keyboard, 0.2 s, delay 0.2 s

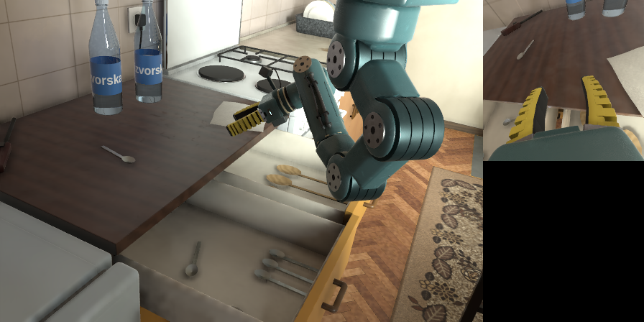R 18 436 1018, -81 57 16, 20 0 98, 63. Base. Camera 1359, 4 47 88, 100 -9 0

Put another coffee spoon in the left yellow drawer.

> a42 r8 s16 x1
